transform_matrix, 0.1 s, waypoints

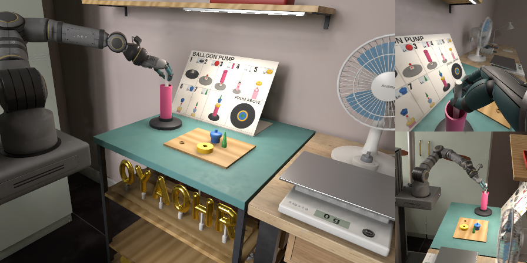R 551 -63 1077, 66 5 -75, 17 -98 8, 8, tips 12 25 104, 18 46 105, 3 46 106. Base. Camera -267 -778 1300, 76 53 -38, 58 -81 5
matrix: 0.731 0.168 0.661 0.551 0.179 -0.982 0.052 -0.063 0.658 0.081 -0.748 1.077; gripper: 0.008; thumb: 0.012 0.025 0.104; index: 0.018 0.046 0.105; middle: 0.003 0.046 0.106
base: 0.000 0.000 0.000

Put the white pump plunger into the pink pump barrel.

matrix: 0.732 0.169 0.660 0.552 0.179 -0.982 0.052 -0.063 0.658 0.080 -0.749 1.065; gripper: 0.000; thumb: 0.011 0.031 0.103; index: 0.017 0.043 0.105; middle: 0.004 0.043 0.104
base: 0.000 0.001 0.000
